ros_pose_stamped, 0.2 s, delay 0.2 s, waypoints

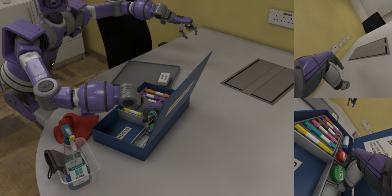R 660 -230 55, 24 -10 -97, 38 93 0, 39, tips 15 10 124, 15 83 126, 6 44 74, -10 40 65. L 661 474 168, 39 11 -92, -89 -24 -40, 27, tips 15 -18 125, 15 -76 126, 6 -44 74, -10 -40 66. Base. Camera 966 -1146 847, -28 78 -56, 95 32 -4
right_pose: {position: {x: 0.6598, y: -0.2295, z: 0.0552}, orientation: {x: 0.190, y: 0.973, z: -0.025, w: 0.128}}
right_gripper: {position: 0.0388}
right_thumb: {thumb_x: 0.0151, thumb_y: 0.0096, thumb_z: 0.1241}
right_index: {index_x: 0.0150, index_y: 0.0831, index_z: 0.1256}
right_middle: {middle_x: 0.0062, middle_y: 0.0438, middle_z: 0.0735}
right_ring: {ring_x: -0.0100, ring_y: 0.0400, ring_z: 0.0654}
left_pose: {position: {x: 0.6614, y: 0.4736, z: 0.1684}, orientation: {x: -0.776, y: 0.596, z: -0.123, w: 0.163}}
left_gripper: {position: 0.0274}
left_thumb: {thumb_x: 0.0146, thumb_y: -0.0175, thumb_z: 0.1249}
left_index: {index_x: 0.0146, index_y: -0.0762, index_z: 0.1257}
left_middle: {middle_x: 0.0065, middle_y: -0.0437, middle_z: 0.0741}
left_ring: {ring_x: -0.0099, ring_y: -0.0403, ring_z: 0.0656}
base: {forward: 0.0000, left: 0.0000, turn_left: 0.000}

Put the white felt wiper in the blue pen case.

right_pose: {position: {x: 0.6485, y: -0.2213, z: 0.1012}, orientation: {x: 0.190, y: 0.973, z: -0.025, w: 0.128}}
right_gripper: {position: 0.0398}
right_thumb: {thumb_x: 0.0151, thumb_y: 0.0091, thumb_z: 0.1241}
right_index: {index_x: 0.0150, index_y: 0.0842, index_z: 0.1257}
right_middle: {middle_x: 0.0062, middle_y: 0.0433, middle_z: 0.0730}
right_ring: {ring_x: -0.0100, ring_y: 0.0400, ring_z: 0.0659}
left_pose: {position: {x: 0.6608, y: 0.4745, z: 0.1693}, orientation: {x: -0.776, y: 0.596, z: -0.123, w: 0.163}}
left_thumb: {thumb_x: 0.0146, thumb_y: -0.0176, thumb_z: 0.1249}
left_index: {index_x: 0.0145, index_y: -0.0760, index_z: 0.1257}
left_middle: {middle_x: 0.0065, middle_y: -0.0434, middle_z: 0.0733}
left_ring: {ring_x: -0.0099, ring_y: -0.0403, ring_z: 0.0657}
base: {forward: 0.0003, left: -0.0004, turn_left: -0.001}
